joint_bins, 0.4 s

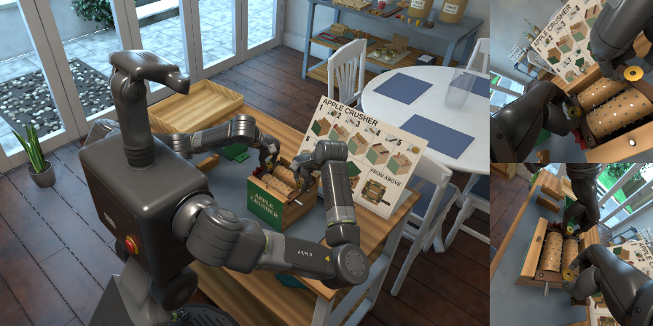R joints 55 35 -44 102 76 -81 -20, 464 -99 177, 1 -1 -100, 33 94 0, 12, tips 15 28 124, 16 64 125, 6 45 62, -10 43 56, -22 42 51. L joints 51 14 -52 113 17 -110 56, 461 40 176, 3 4 -100, -100 -2 -3, 11, tips 15 -29 124, 16 -64 125, 7 -45 63, -10 -43 56, -22 -42 51. Torso joints 324. Base. Camera -295 -637 1035, 53 55 -65, 72 -69 0

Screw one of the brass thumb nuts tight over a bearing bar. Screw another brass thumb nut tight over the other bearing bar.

126 129 128 129 127 130 127 0 128 129 128 127 129 129 128 128 128 128 128 128 128 128 128 125 129 127 129 126 130 129 0 128 128 128 128 128 128 128 128 128 128 128 128 128 128 128 128 128 128 128
